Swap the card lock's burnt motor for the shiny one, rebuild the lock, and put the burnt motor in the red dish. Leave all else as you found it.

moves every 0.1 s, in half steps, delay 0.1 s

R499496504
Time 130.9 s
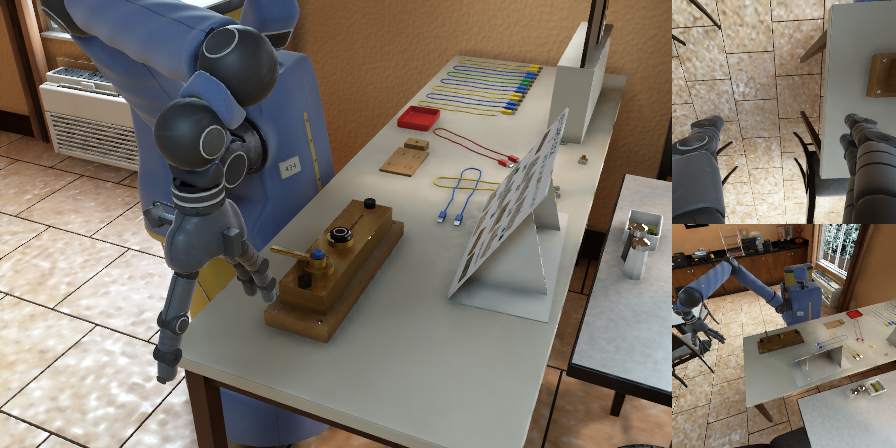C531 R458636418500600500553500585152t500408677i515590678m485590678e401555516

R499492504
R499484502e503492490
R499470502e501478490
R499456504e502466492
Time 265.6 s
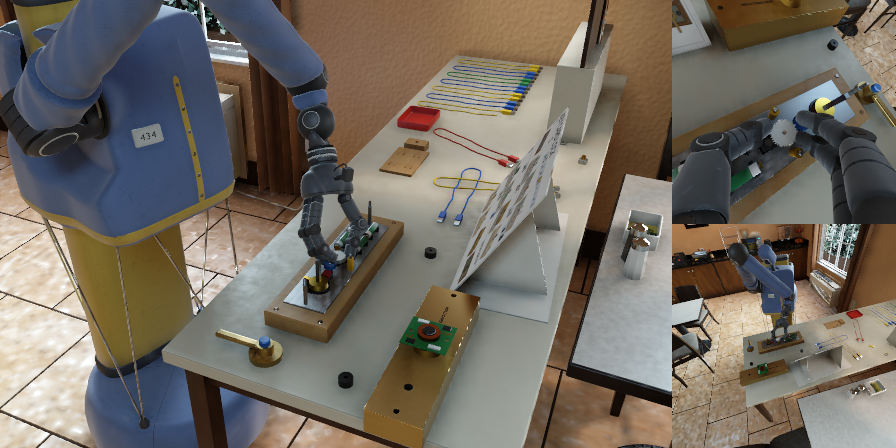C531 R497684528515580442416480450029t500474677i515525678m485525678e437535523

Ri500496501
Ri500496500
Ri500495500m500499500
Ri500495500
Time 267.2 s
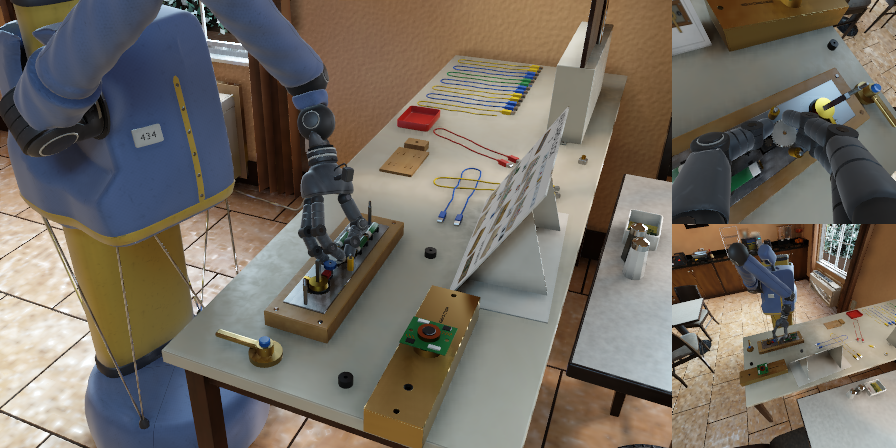C531 R497684528515580442416480450018t500475676i515506676m485525678e437535523

hold
hold
R499488502
R499478502
R499474502
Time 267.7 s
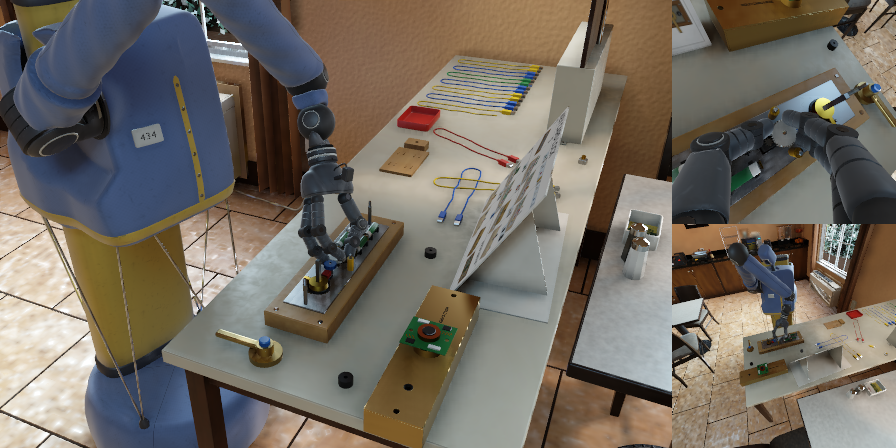C531 R497683528515580442416480450018t500475676i515506676m485525678e437534523

R499474502
R501468502
R500458500e476476503
R501446484e460470494
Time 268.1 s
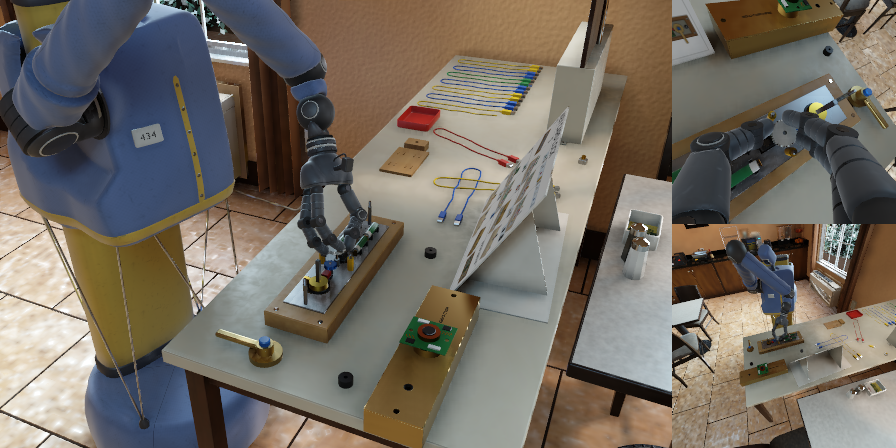C531 R497678528515580442416480450018t500476676i515506676m485525678e433531522

R502440459
R503460428
R504484403
R505498393
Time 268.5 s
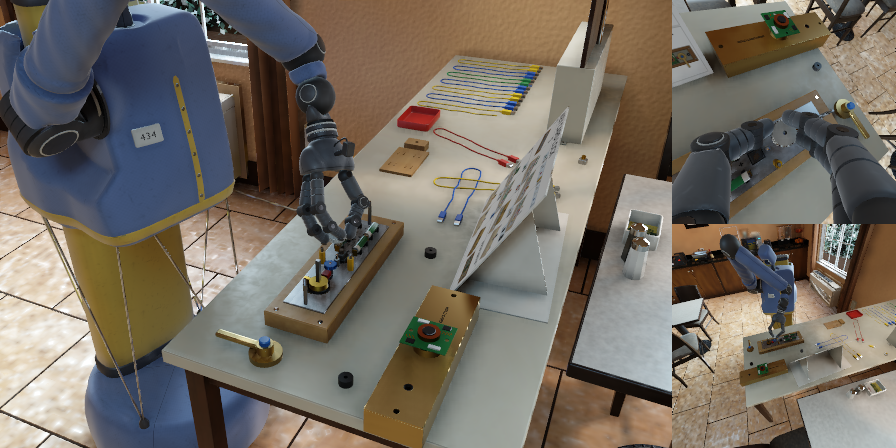C531 R498667519515580442416480450017t500476676i515506676m485525678e423526517

R506498391e463514436
R503498392e464514441
R503496392e464516441
R503496392e464520441
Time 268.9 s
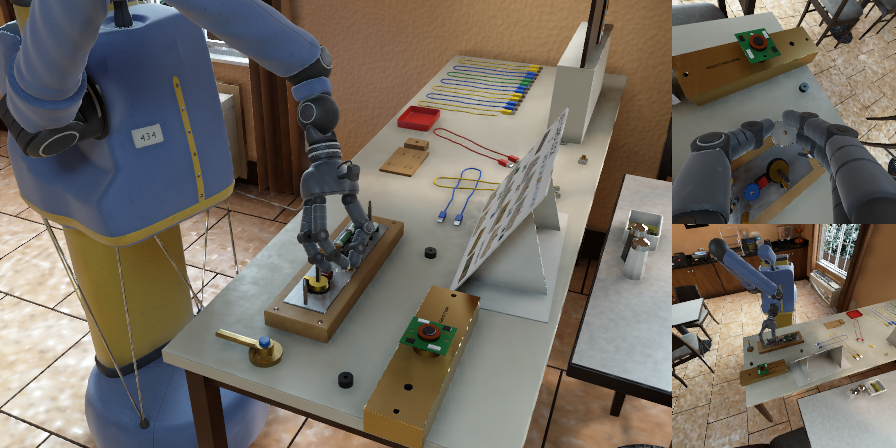C531 R499667495515580442416480450017t500476676i515506676m485525678e414528503

R505496393499500498500e461538421
R505500395e459554408
R503508392e465552422
R505532409e485552439
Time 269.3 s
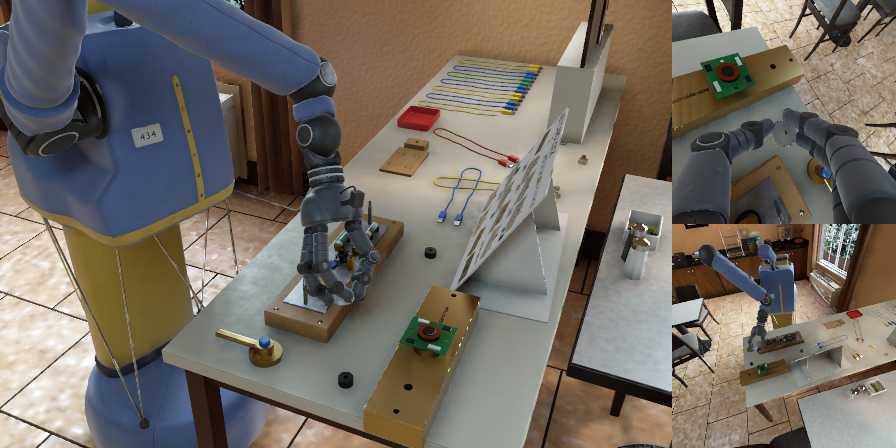C531 R500667474515580442415480450017t500476676i515506676m485525678e405535487

R505558435e499578429
R502582465e517588436
R501590490
R501572504
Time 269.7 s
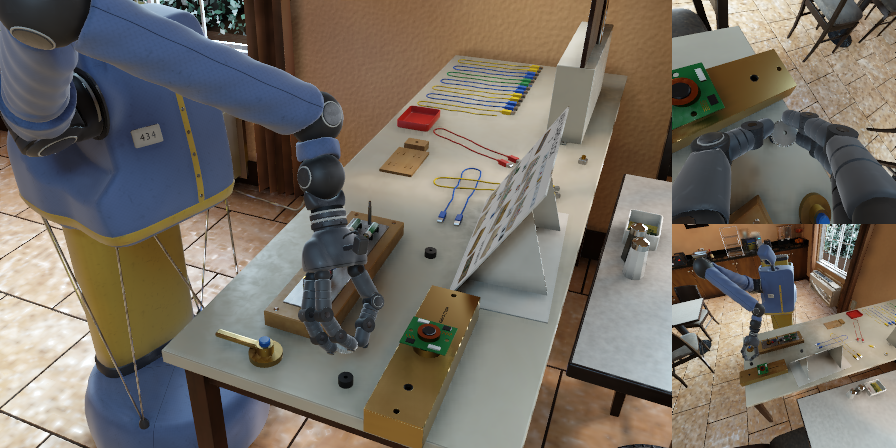C531 R500676455515580443415480451017t500476676i515506676m485525678e404549474

R500550508
R498530506
R499520504
R499510502
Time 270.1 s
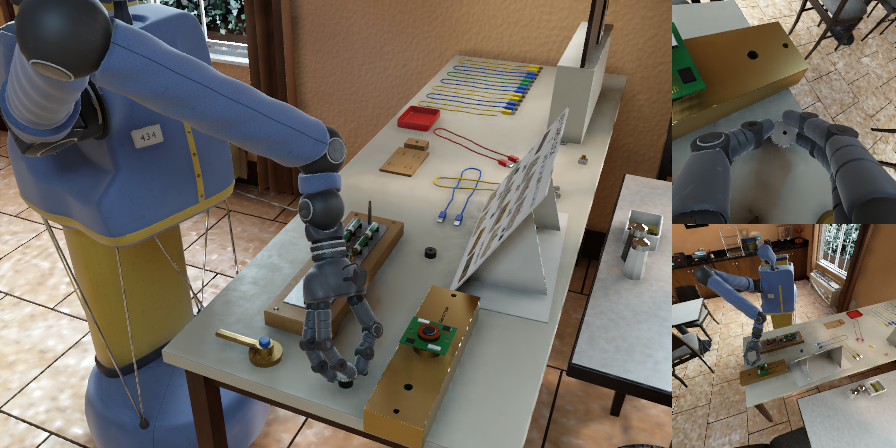C531 R500692455515580442415480451017t500476676i515506676m485525678e409557471

R501502502
hold
hold
hold
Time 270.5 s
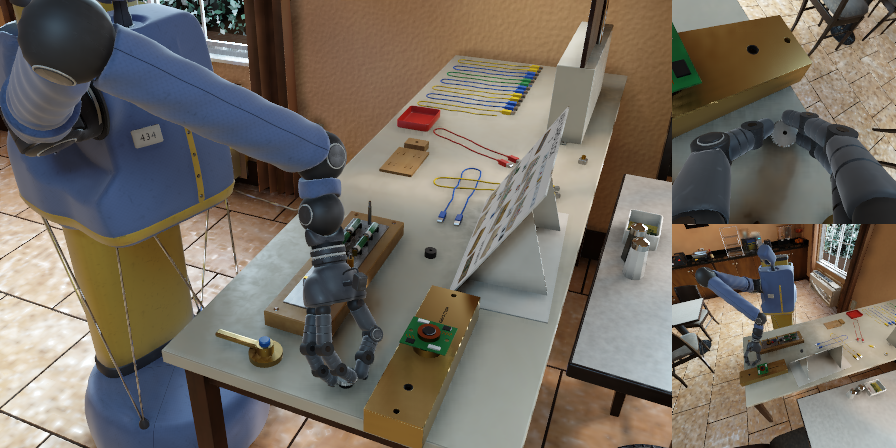C531 R500693455516580442415480450017t500476676i515506676m485525678e410558471

hold
R499496502
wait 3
Rt500502500m500496499
Rt500501500m500499500
Rt500499500i500502500m500502500
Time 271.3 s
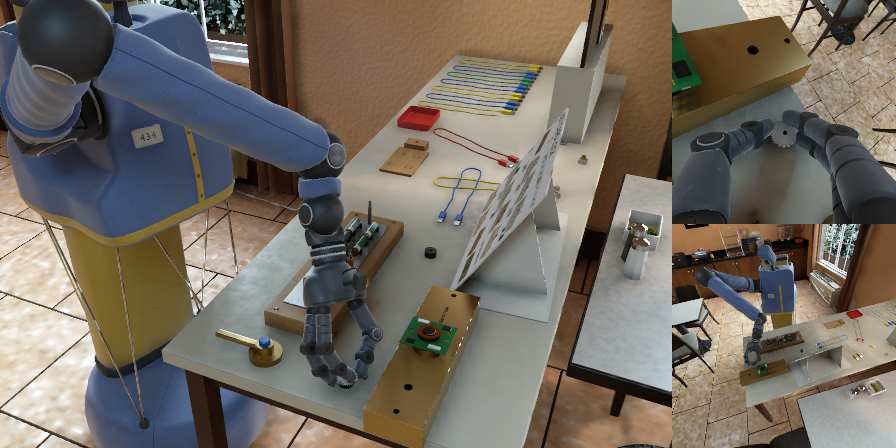C531 R500693455516580442415481450018t500475676i515506676m485525678e409558471

Rt500497500i500503500m500503500
Rt500496499i500505500m500504499
Rt500494500i500511501m500505500
Rt500497500i500518501m500502500
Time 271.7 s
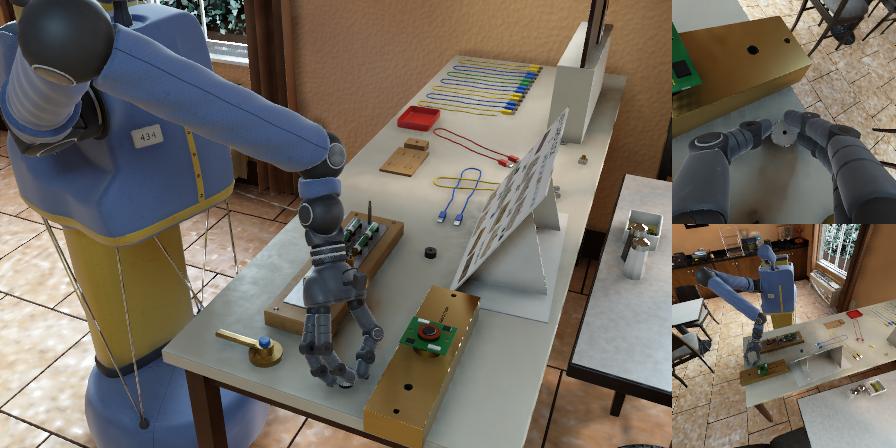C531 R500693455516580442415481450023t500472676i515509676m485528678e409558471

Rt500500501i500516501m500499500
Rt500501500
Rt500501500i500505501m500498500
R499486504
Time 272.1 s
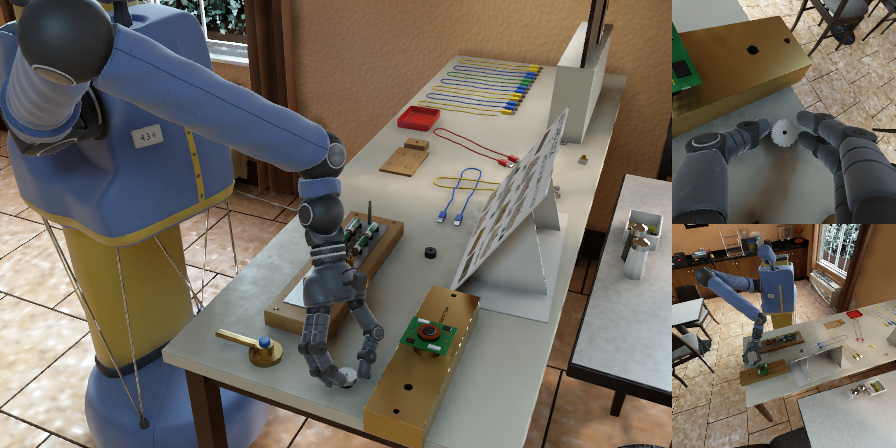C531 R500693455516580442415481450035t500470677i515526677m485529678e409558471

R499470504500502500500
R499446502503510503500t500508500i500492500m500492500
R502426501508522507500t500501500i500499500m500499500e500470521
R504410507516534509500t500504499i500496499m500496499e510466530
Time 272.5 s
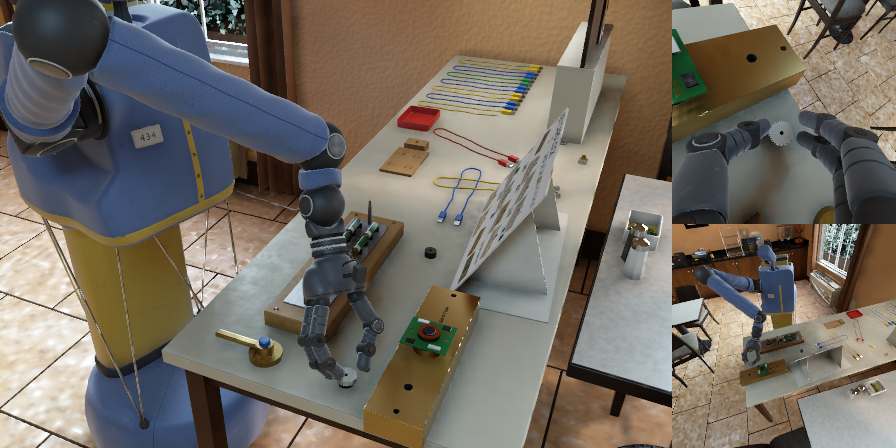C531 R500688455513581442414480453032t500472676i515527678m485527678e408555472

R506404523522546509500t500505500i500495500m500495500e522454551
R506416550525552508500t500504500i500495500m500495500e538450568
R505446581525552508500t500504500i500496500m500496500e550458576
R503474601524548505500t500501500i500499500m500499500e547478558
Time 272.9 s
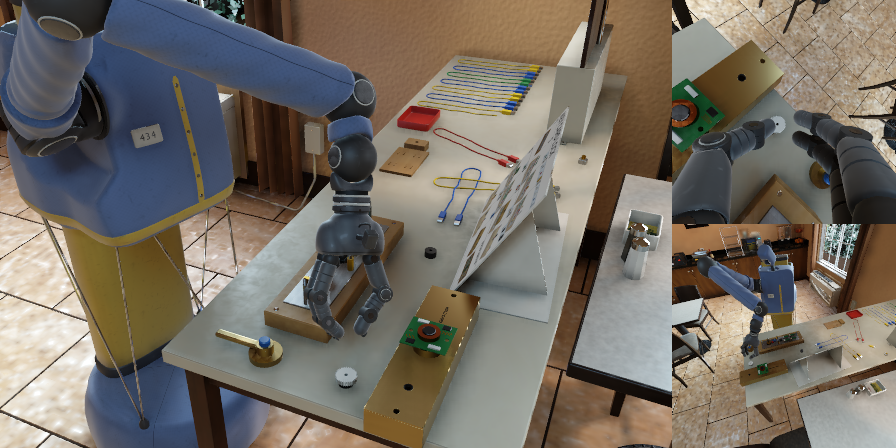C531 R500670460493589454404481478021t500478676i515521678m485521678e411544482

R502490609524546503500t500503499i500497499m500498499e540486548
R502496611523546501500t500502500i500498500m500497500e526498525
R502498611523546499500m500499500e515512500
R500498611525546495500t500504499i500497499m500497499e500506494
